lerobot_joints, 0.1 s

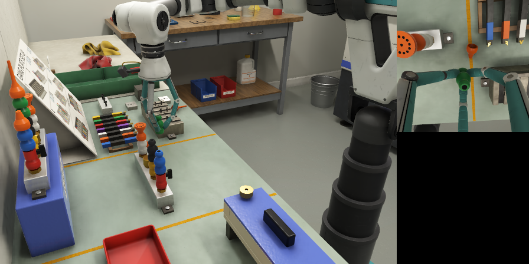R joints 76 70 -79 101 -96 88 -17, 471 -345 77, 0 0 -100, -66 -75 0, 13, tips 0 -12 197, 11 7 199, -11 7 198. Torso joints 394. Base. Camera 796 452 510, -44 -77 -47, -87 50 -1
{"j1.pos": 75.6, "j2.pos": 69.8, "j3.pos": -78.6, "j4.pos": 101.4, "j5.pos": -95.9, "j6.pos": 88.1, "j7.pos": -17.5, "grip.pos": 7, "thumb_x.pos": 0.0, "thumb_y.pos": -12.4, "thumb_z.pos": 197.4, "index_x.pos": 10.8, "index_y.pos": 7.0, "index_z.pos": 198.6, "middle_x.pos": -11.2, "middle_y.pos": 7.3, "middle_z.pos": 198.2, "t1.pos": 394.3, "forward.pos": 0.0, "left.pos": 0.0, "turn_left.pos": 0.0}

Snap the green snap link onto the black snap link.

{"j1.pos": 82.9, "j2.pos": 62.6, "j3.pos": -78.2, "j4.pos": 99.5, "j5.pos": -93.1, "j6.pos": 95.3, "j7.pos": -12.4, "grip.pos": 13, "thumb_x.pos": 0.0, "thumb_y.pos": 9.8, "thumb_z.pos": 188.2, "index_x.pos": -20.2, "index_y.pos": -12.0, "index_z.pos": 182.6, "middle_x.pos": 19.4, "middle_y.pos": -11.0, "middle_z.pos": 182.0, "t1.pos": 394.1, "forward.pos": 0.0, "left.pos": 0.1, "turn_left.pos": 0.0}
